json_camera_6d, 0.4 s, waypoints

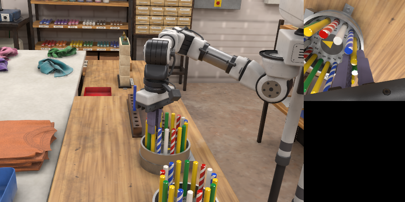R 6 79 932, -4 92 38, -68 25 -69, 10. Base. Camera 555, 4 -93 -37
{"arm": {"position": [0.006, 0.079, 0.932], "rotation": [0.736, 0.286, -0.614, -0.676, 0.254, -0.692], "gripper": 0.010}, "base": [0.000, 0.000, 0.000]}

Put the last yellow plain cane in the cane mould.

{"arm": {"position": [0.006, 0.079, 0.932], "rotation": [0.735, 0.291, -0.612, -0.676, 0.254, -0.692], "gripper": 0.022}, "base": [0.000, 0.000, 0.000]}
